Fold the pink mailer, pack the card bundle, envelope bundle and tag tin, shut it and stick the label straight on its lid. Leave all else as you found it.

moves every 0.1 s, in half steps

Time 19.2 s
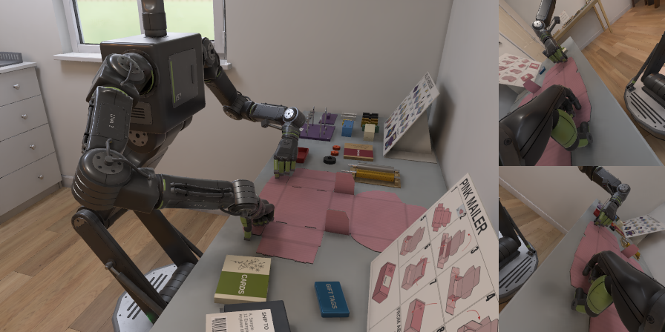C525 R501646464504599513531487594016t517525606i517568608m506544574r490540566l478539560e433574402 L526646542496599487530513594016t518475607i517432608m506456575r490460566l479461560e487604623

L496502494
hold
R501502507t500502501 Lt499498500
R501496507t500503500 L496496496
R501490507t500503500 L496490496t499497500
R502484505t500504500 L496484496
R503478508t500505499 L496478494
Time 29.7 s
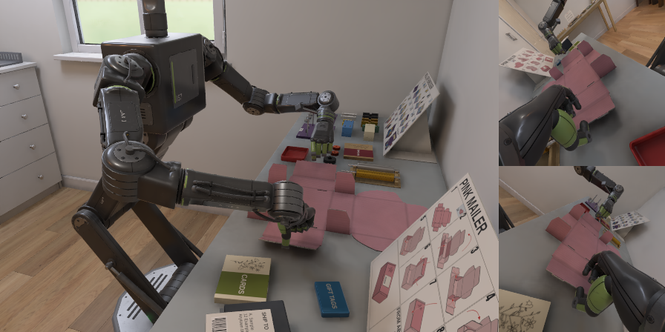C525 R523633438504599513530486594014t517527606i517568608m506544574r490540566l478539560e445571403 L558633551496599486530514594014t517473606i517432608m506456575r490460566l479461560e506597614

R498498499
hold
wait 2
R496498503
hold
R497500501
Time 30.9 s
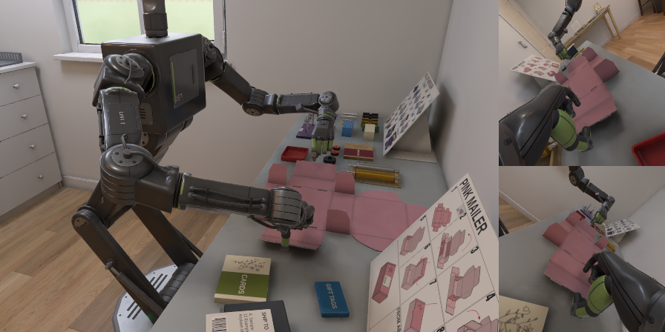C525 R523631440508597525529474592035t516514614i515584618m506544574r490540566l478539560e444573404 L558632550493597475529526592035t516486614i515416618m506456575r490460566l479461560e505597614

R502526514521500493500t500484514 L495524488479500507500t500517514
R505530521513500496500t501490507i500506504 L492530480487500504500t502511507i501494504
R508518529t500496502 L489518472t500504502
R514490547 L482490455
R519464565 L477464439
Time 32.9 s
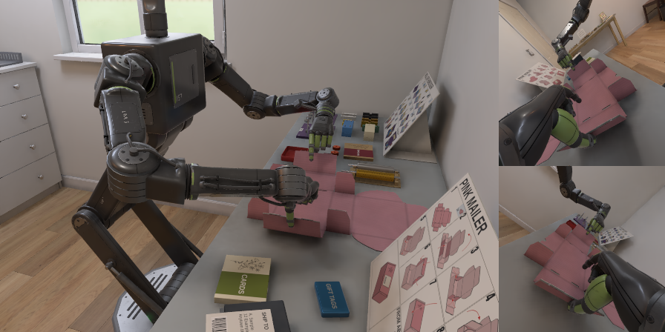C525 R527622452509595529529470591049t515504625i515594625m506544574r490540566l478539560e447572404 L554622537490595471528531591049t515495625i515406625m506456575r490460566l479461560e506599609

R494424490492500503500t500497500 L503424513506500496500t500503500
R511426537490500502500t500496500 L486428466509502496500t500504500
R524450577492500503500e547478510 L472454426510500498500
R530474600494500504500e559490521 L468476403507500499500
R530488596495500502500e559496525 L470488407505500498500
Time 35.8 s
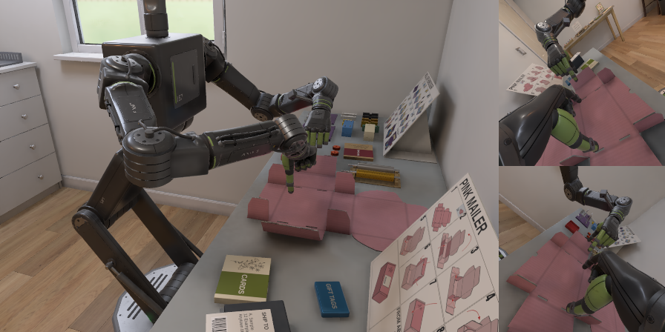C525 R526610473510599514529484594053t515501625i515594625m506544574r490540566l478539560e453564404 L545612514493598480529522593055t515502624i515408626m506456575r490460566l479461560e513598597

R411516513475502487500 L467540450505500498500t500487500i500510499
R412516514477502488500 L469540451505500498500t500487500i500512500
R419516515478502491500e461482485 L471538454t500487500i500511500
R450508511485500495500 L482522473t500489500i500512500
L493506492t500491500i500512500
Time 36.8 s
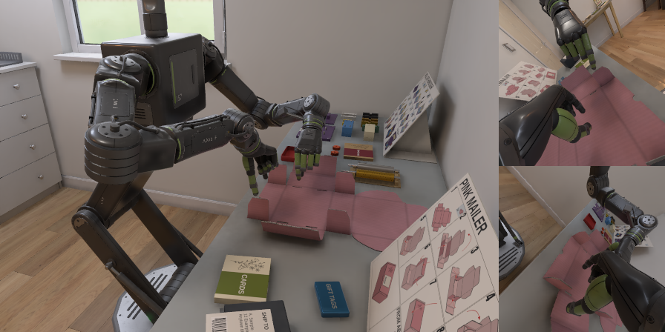C525 R506614475520598494530500595053t515501625i515594625m506544574r490540566l478539560e441560399 L538622501494598483530518594007t515470623i516440624m506456574r490460566l478461559e511603590

R498496504 Lt502485496i502513496m500500498r500500498l501500498
L498496504t500503502i499495502m500500501r500500501l501500501
Lt499507503i498490503l500500501
hold
Lt499505501
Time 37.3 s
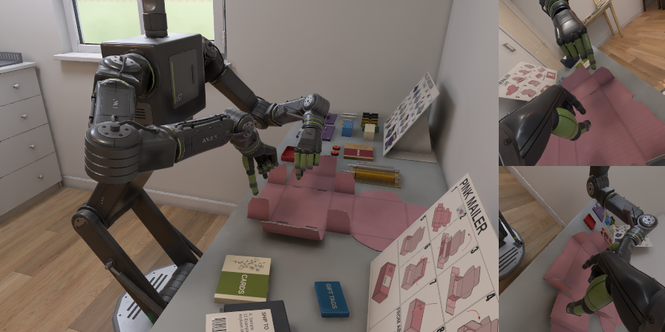C525 R506614475519598494530500595053t515501625i515594625m506544574r490540566l478539560e441560399 L538622502494598483530518594008t515469624i516437625m506456574r490460566l479461559e511603590

hold
hold
Rt500497500i500504500
Rt500492499i500508499
Rt500489499i501510499
Rt500491498i501508498
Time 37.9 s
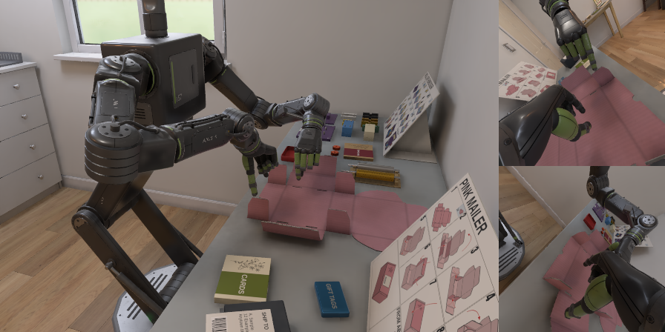C525 R506614475519598494530500595068t515491624i515604624m506544574r490540566l478539560e441560399 L538622502494598483530518594010t515471624i515436626m506456574r490460566l478461559e511603590

Ri500504499
hold
Rt500499500
hold
hold
hold
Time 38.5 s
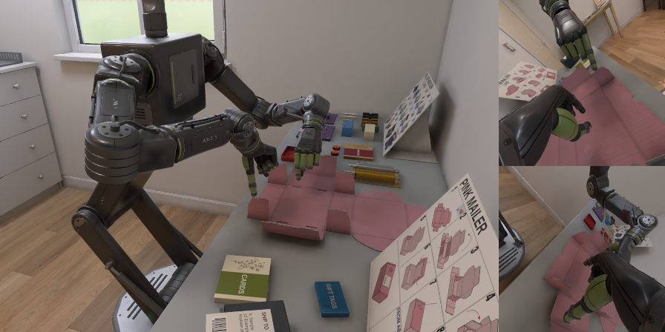C525 R506614475519598494530500595071t515488623i515604624m506544574r490540566l478539560e441560399 L538622502494598483530518594010t515471624i515436626m506456574r490460566l478461559e511603590

R498512504t500512501i500493501 L499532502
R498528504i500488501 L497564501
R499536502t500514500i500489500 L497578501
R499532502t500512500i500493499 L499572502
R499528502t500514500i500491499 L499556502
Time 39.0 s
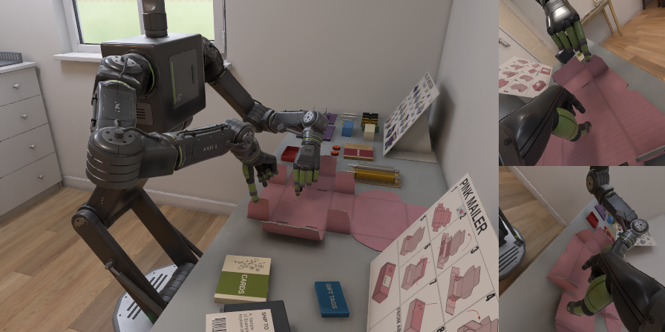C525 R506621475519598494530500595048t515504624i515590625m506544574r490540566l478539560e441563400 L538637502494598483530518594010t515471624i515436626m506456574r490460566l478461559e506606590

R499524502t500514500i500488500 L500538504
R499518502t500512500i500488500 L501526507
R500516500t500510500i500488500 L498532508
R500516500t500508500i500488500 L497532505502500501500t498504502
R501514498t500508500i500488500 Lt498507502
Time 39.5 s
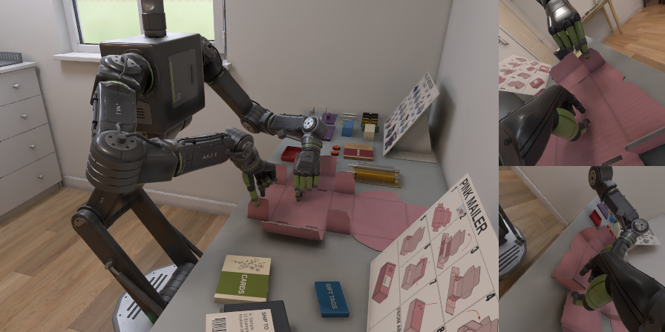C525 R505627476520598494530500595021t515522624i515572625m506544574r490540566l478539560e441565401 L539641503495598483530518594004t517465622i515436626m506456574r490460566l478461559e505607590

R503508499t500509500i500493500 Lt498509503
R503502499t500503500i500494500 Lt497511503
Rt500503500 Lt497512504
Rt500503499i500495499 Lt496514504
Rt501515496i502485495m500500498r500500498l501500498 Lt496515504
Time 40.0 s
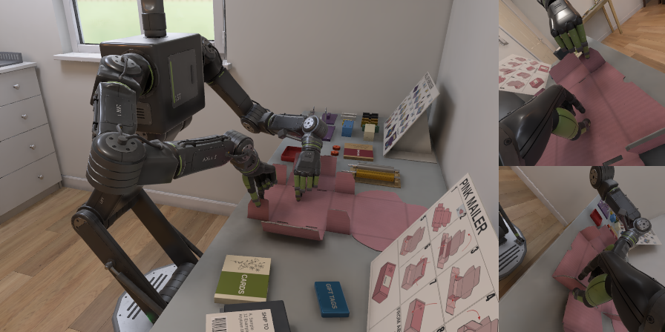C525 R506628476520598494530500595008t515530624i515562625m506544574r490540566l478539560e441566401 L539641503495598483530517594004t517465623i515436626m506456574r490460566l478461559e505607590

Rt500504499i501495499m499500500r500500499l501500499 Lt496516503
R504500497t501509497i502491497m500500498r500500498l500500498 Lt495516503
R506500496t499494502i498509502m500500501r500500501l500500501 Lt495517503
R505500498i498509502 Lt495518503
Rt499493503i498510503
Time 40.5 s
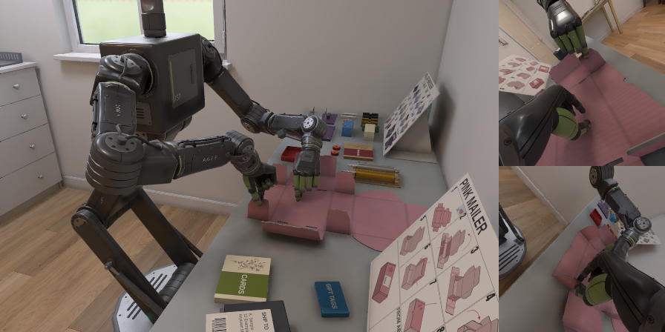C525 R506628475520598494530500595003t515534624i516560625m506544574r490540566l479539559e441566401 L538641502495598483530518594006t516467624i515436626m506456574r490460566l478461559e506607590

Rt500497501i500503501 Lt495519502
hold
Rt500508500i500494500 Lt494520502
Rt500507500
Rt500507500i500494500 Lt494520503
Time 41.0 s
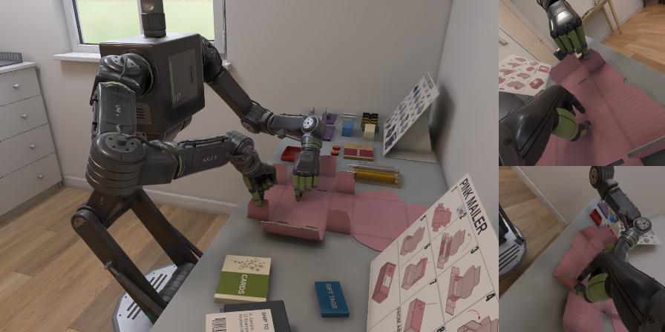C525 R506628475520598494530500595000t515537625i516558626m506544574r490540566l479539560e441566401 L538641502495598483530517594008t516469624i515436626m506456574r490460566l478461559e505607590

Rt500506500i501493500 Lt494521502
R509498500499500502500t500506499i501493499
R523492498501500507500t500506498i501493498 Lt494521502
R538490496504500511500t501513495i502487495m500500498r500500498l500500498 Lt494521502
R544492493504500513500t502520492i504481492m500500497r500500497 Lt494522502
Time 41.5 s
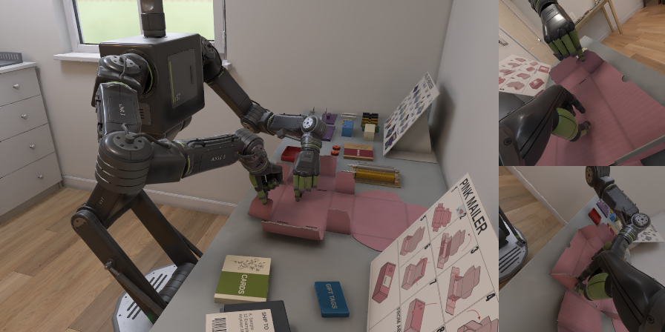C525 R510627475514599496530500595000t516540625i516553626m506544573r490540565l479539559e445566402 L538640502495598483530518594009t515469624i515436626m506456574r490460566l478461559e505607590

R543496490504500513500t502521491i504480491m500500497r500500497l501500497
R541502489504500511500i504480491m500500497r500500497
R541506489504500511500m500500497r500500497l501501498 Lt495523502
R541510489503502513500m500500497r500500497l501500498
R540516487503502513500t501520492m500500497r500500497l500500498
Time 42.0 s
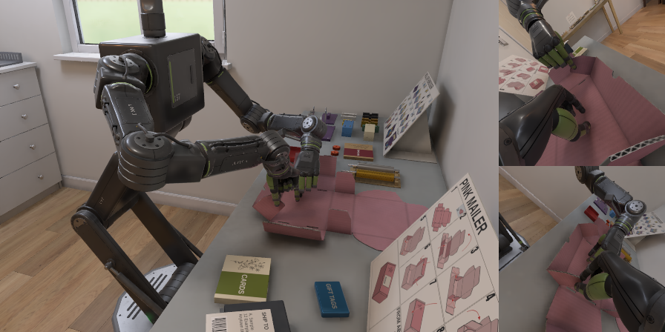C525 R519628473502600499530500595000t516541624i516553626m506544568r490540560l479540555e454567405 L538640502495598483530518594009t514470624i515436626m506456574r490460566l478461559e505607590

R538520487503500513500 Lt496523502
R535524488504500513500m500500497r500501497l500500498
R533528492504500513500 Lt496523502
R530530493503500513500m500500497l500501498
R527534491503500513500e531508522 Lt496523502
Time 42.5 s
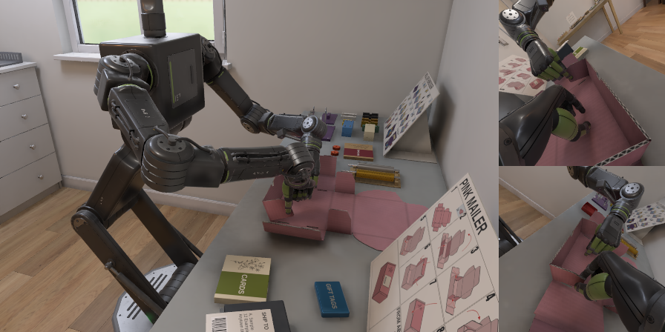C525 R526633471490599504530500595000t516541624i516553625m506544564r490541557l479540552e462571411 L538640502495598483530518594009t515470624i515436626m506456574r490460566l478461559e505607590

R521530493502500510500m500501498r499501499e524508519
R512520495 Lt496523502
R505510498r500501499l500501499 Lt496523502
hold
hold
R503502499t500513495i502488495
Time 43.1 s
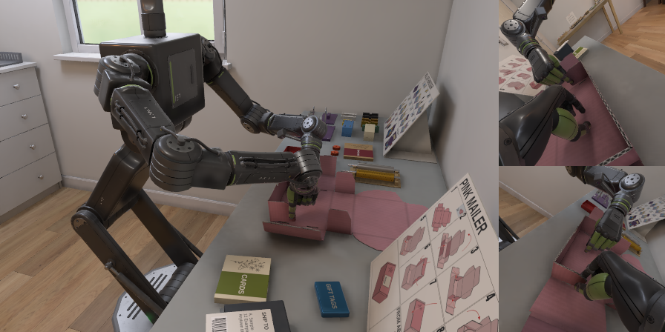C525 R528636470486599504530500596000t516541624i516553625m506545563r490542556l478542551e465572414 L538640502495598483530518594009t515470624i515436626m506456574r490460566l478461559e506607590

R503498499t500502499i500498499
R503496499t500498500i500502500
R505488498t500497500i500504500
R513454496496502491500t499493500i499508500m500500502r500499502l500499501
R526422493494500481500t499490500i498511500r500499504l501498503 Lt496524502
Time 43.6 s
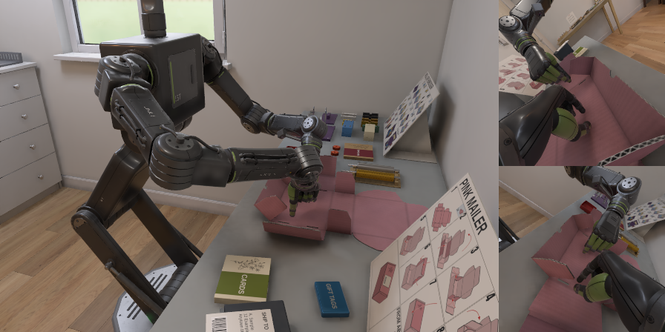C525 R529631470489599503530500595000t515536625i516557625m506545563r490542556l478541551e465569412 L538640502495598483530518594009t516470624i515436626m506456574r490460566l478461559e506607590

R549422482493500474500i499508500m500499507l501498505
R572444473491500473500t500496500m500499504r500499506l500499503e516474504
R588462468490500475500m500499506l500500502e529480514
R589478469492500476500m500500505r500500504l500500502e530490520
R572514473494500481500m500500505r500500502e525508521 Lt496523502
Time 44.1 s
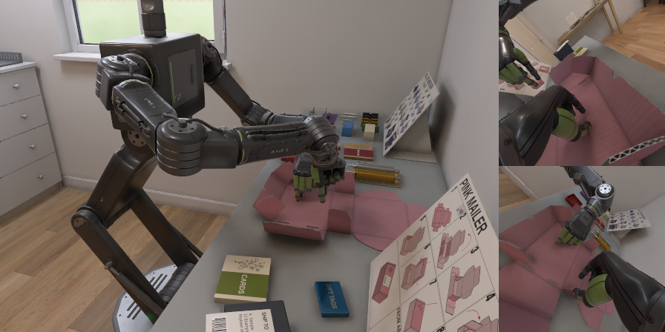C525 R549617462513599496530500595011t515529625i515565625m506543571r490540564l478539556e469563414 L538640502495598483530518594009t515470624i515436626m506456574r490460566l478461559e506607590

R549546482494500486500m500500502r500500502l500500502
R524560492m500500501
R508552497l500500502
R500530500 Lt495523502
R499510502l501500501
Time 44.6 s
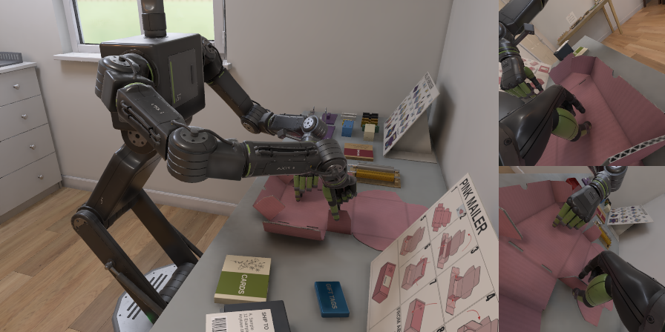C525 R555629460519598494530500595011t515529625i515565625m506543574r490540566l478539559e472569418 L538640502495598483530518594009t516470624i515436626m506456574r490460566l478461559e506607590

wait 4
R503500504
hold
hold
hold
Rt500506500i500495500
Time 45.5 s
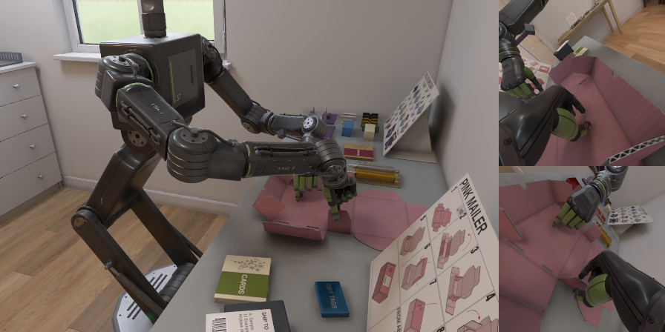C525 R556629460519598494530500595011t515529625i515565625m506543574r491540566l479539559e472569418 L538640502495598483530518594009t516470624i515436626m506456574r490460566l478461559e506607590

Lt495523502
Rt500506500i500495500
Rt500505500i501495500
Rt500505500i501495500
Rt500505500i501495500 Lt494522501
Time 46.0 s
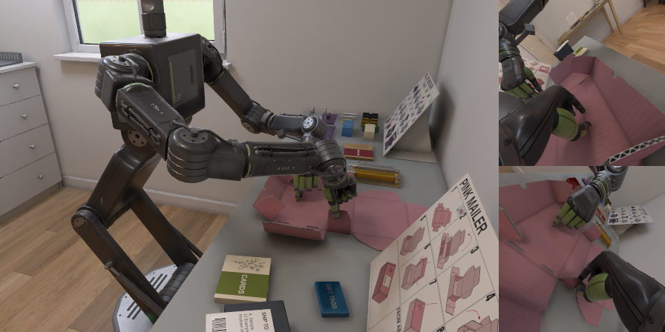C525 R556629460519598494530500595000t515538625i516557626m506543574r491540566l479539559e472569418 L538640502495598483530518594009t515470624i515436626m506456574r490460566l478461559e506607590

Rt500505500i500495500
Rt500505500i500495500
Rt501509497i501492497r500500499
Rt502517493i503484493m500500497r500500497l500500498
Rt503524489i505478489
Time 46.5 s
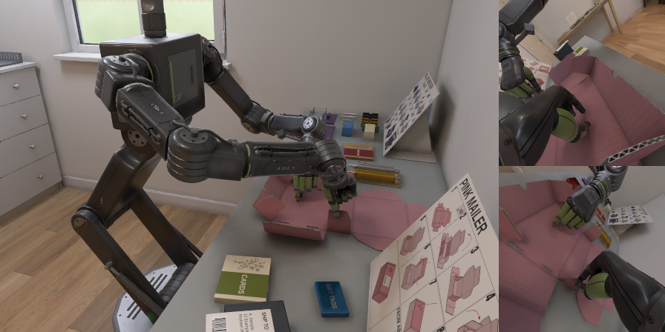C525 R556629460519598494530500595000t515541625i516554626m506544572r491540564l479539558e472569418 L538641502495598483530518594009t515470623i515436626m506456574r490460566l478461559e505607590

Ri504478489m500500497r500500497l500500497
R495496506499500497500t502523490i504477489m500500497r500500497
R484492514499498493500m500500497l501501498
R476490517497498492500m500500497r499500497l501501498 Lt495522503
R470494516497498492500
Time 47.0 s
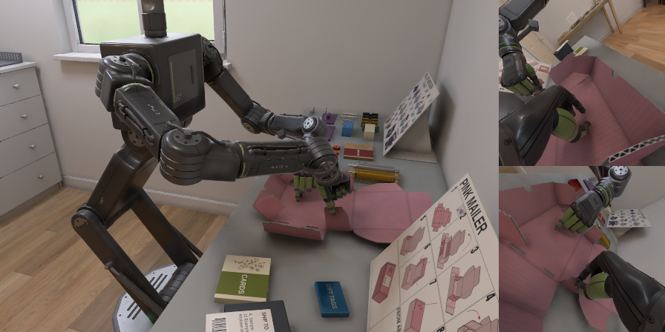C525 R552628462524597492529500596000t515542624i517554626m507544567r490540560l479540555e469569415 L538641502495598483530518594009t516470623i515436626m506456574r490460566l478461559e505607590

R466498514497500492500m500500497r500501497l500500498 Lt494521503
R463502515497500492500
R462508517497498492500t503522490m500500497r500501498l500500498e471498481
R462512517497498492500e473496482 Lt493522502
R466516514497500492500
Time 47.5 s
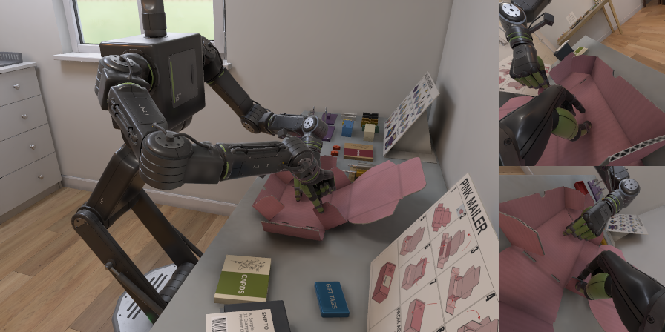C525 R545628465534594490529500596000t514542624i517554626m507544564r490541557l479540552e461568410 L538640502495598483529518594009t516469624i515436626m506456574r490460566l478461559e506607590

R466522514496500494500t504522491m500501499r499501499l500501499 Lt493522502
R469526513496498494500 Lt493522502
R470530512498498495500
R472534511498500495500t505522490r500502499
R475536510496500494500
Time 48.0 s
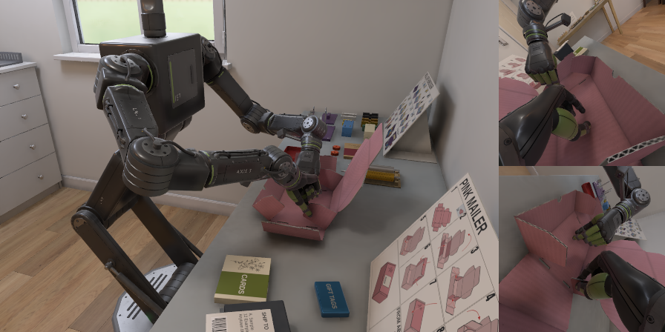C525 R538633468542590488530499595000t514542624i517554626m507545563r490543556l478541551e455571407 L538640502495598483530518594009t515469624i515436626m506456574r490460566l478461559e505607590

R481536506496498496500
R491534504
R496530503
R500530500
R503528499
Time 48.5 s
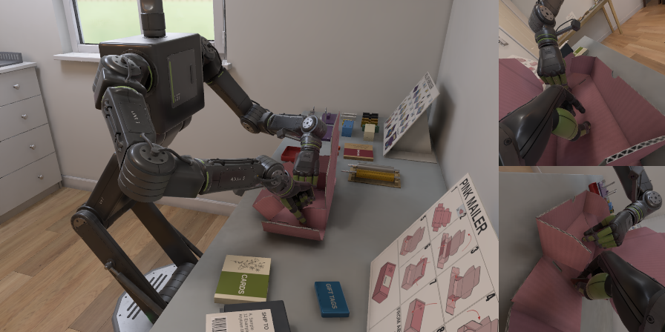C525 R535639469544589487529499596000t515543624i518554626m507545563r490543556l478541551e453574408 L538640502495598483530518594009t514469624i515436626m506456574r490460566l478461559e505607590

R505526498
R504526496 Lt495523502
R504526496
Lt497523502
Lt497523501
Lt497523501
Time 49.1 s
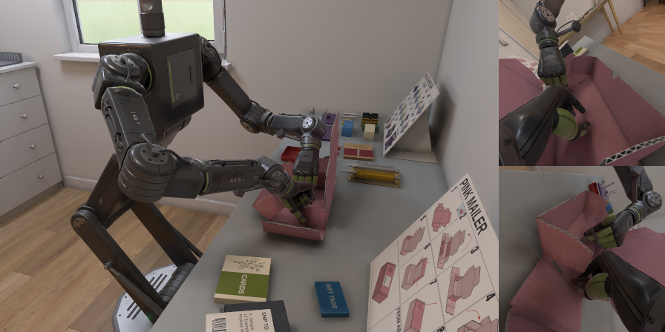C525 R536639469545589488529499596000t515543624i517554626m507545563r490543556l478541551e453574408 L538640502495598483530518594009t514470624i515436626m506456574r490460566l478461559e505607590

L503518508t498526501i500498500
L503490508
L504456509t499525502
L503420504t500510501
L498404508499496497500t502486500
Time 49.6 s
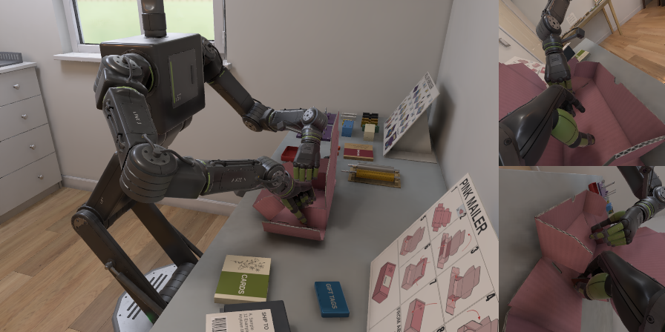C525 R536639469545589488529499596000t516542624i517554626m507545562r490543556l478541551e453574408 L538632503495598483530517594035t512495625i516434626m506456574r490460566l478461559e508605591

L496408525504490493500t503480500
L490428547505484489500t502483499
L486452564505478485500
L485474575507474481500
L484484577507474481500
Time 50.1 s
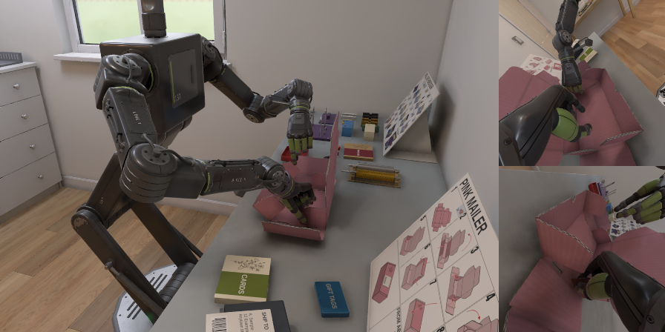C525 R536639469545589488529499596000t516542624i517554626m507545562r490543556l478541551e453574408 L535615517510599488515511598014t515474625i515434626m506456574r490460566l478461559e507601605

L486508564508478484500
L491544545505484489500
L497562523503490495500
L501558507
L503540499
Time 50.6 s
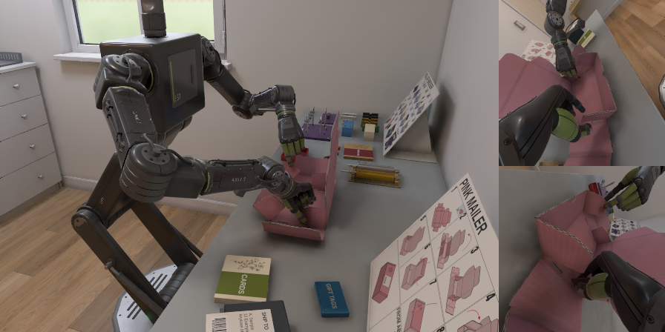C525 R536639469545589487529499596000t515542624i517554626m507545562r490543556l478541551e453574408 L533624528520598494503506600014t515474625i515434626m506456574r490460566l478461559e496602618

L503518499
hold
hold
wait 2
L504502496
L505502494
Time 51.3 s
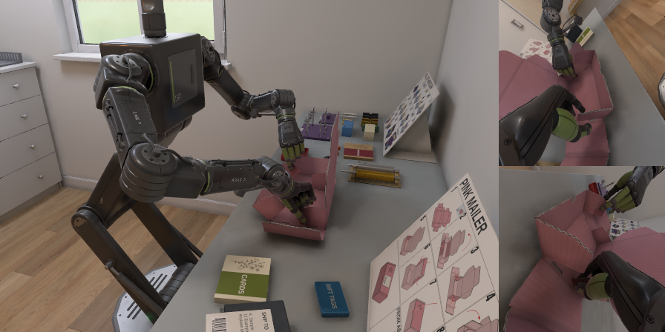C525 R536639469545589487529499596000t515542624i517554626m507545562r490543556l478541551e453574408 L533626528520598494503506600014t515474625i515434626m506456574r490460566l478461559e495603618

hold
hold
L503500499t500497500i499503500
Lt500494500i500506500
Li500506500
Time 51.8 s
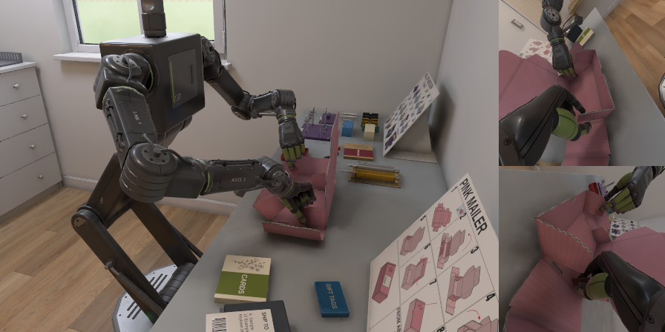C525 R536639469545589487529499596000t515542624i517554626m507545562r490543556l478541551e453574408 L533626527520598494503506600008t515470625i515438626m506456574r490460566l478461559e495603618

Lt500494500i501507500
Lt500494500i501506500
Lt500495500i501507500
Lt500494500i501507500
Lt500494499
